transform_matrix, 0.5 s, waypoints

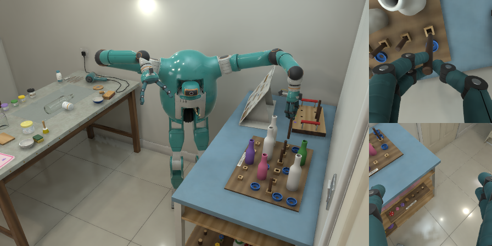R 532 -200 348, 72 27 -65, 35 -94 0, 126, tips 0 -75 146, 12 74 147, -12 74 147. L 531 505 210, 10 7 -99, -65 76 -1, 3, tips 0 10 145, 12 -10 146, -12 -9 147. Base. Camera 1930 -146 1037, -86 5 -51, 7 100 -1
right matrix: 0.603 0.353 0.715 0.532 0.230 -0.936 0.268 -0.200 0.764 0.003 -0.645 0.348; gripper: 0.126; thumb: 0.000 -0.075 0.146; index: 0.012 0.074 0.147; middle: -0.012 0.074 0.147
left matrix: -0.752 -0.652 0.097 0.531 -0.649 0.758 0.066 0.505 -0.117 -0.013 -0.993 0.210; gripper: 0.003; thumb: 0.000 0.010 0.145; index: 0.012 -0.010 0.146; middle: -0.012 -0.009 0.147
base: 0.000 0.000 0.000

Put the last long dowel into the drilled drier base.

right matrix: 0.603 0.353 0.716 0.532 0.230 -0.936 0.268 -0.201 0.764 0.003 -0.645 0.348
left matrix: -0.709 -0.696 0.116 0.451 -0.702 0.711 -0.024 0.554 -0.066 -0.099 -0.993 0.244; gripper: 0.000; thumb: 0.000 0.005 0.144; index: 0.012 -0.007 0.146; middle: -0.012 -0.005 0.145
